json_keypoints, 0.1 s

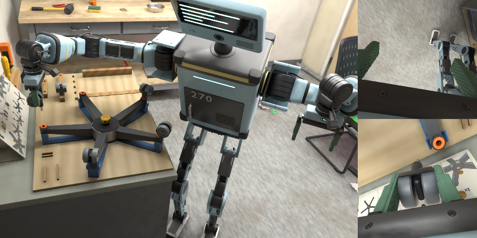R 438 -623 191, 0 0 -100, 89 46 0, 48. L 297 398 275, 0 0 -100, 0 -100 0, 110. Base. Camera 1271 242 930, -77 -25 -58, -37 92 9
{"right": {"points": [438.6, -623.0, 310.9, 408.1, -639.1, 191.0, 468.9, -607.7, 190.8]}, "left": {"points": [297.5, 397.7, 395.3, 297.5, 332.7, 275.3, 297.4, 462.7, 275.4]}, "base": [0.0, 0.0, 0.000]}

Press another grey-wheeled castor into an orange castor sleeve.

{"right": {"points": [470.9, -595.0, 311.9, 447.1, -614.1, 192.2, 493.7, -578.6, 191.6]}, "left": {"points": [297.4, 398.0, 395.2, 297.5, 333.0, 275.2, 297.4, 463.0, 275.2]}, "base": [-0.1, -0.1, 0.000]}
